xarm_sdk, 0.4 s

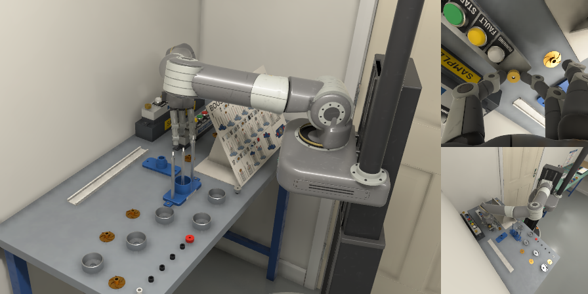R 550 -337 935, 0 -2 -100, -42 91 -2, 26, tips 0 -28 175, 30 97 175, 0 21 177, -30 94 177. Base. Camera 139 1292 1903, 13 -84 -53, -98 -19 6
arm.set_servo_cartesian([550.3, -336.6, 935.2, -179.0, -0.2, -155.1])
arm.set_gripper_position(143)
arm.move_thumb(0.0, -27.7, 175.2)
arm.move_index(30.3, 96.5, 175.3)
arm.move_middle(0.0, 21.2, 177.5)
arm.move_ring(-30.3, 94.4, 176.5)
base.move(0.0, 0.0, 0.0)

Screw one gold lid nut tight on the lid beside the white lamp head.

arm.set_servo_cartesian([550.1, -337.9, 935.9, -179.0, -0.2, -133.5])
arm.set_gripper_position(165)
arm.move_thumb(0.0, -26.7, 175.2)
arm.move_index(30.3, 110.5, 167.3)
arm.move_middle(0.0, 26.1, 177.4)
arm.move_ring(-30.3, 110.4, 168.5)
base.move(0.1, 0.0, 0.0)
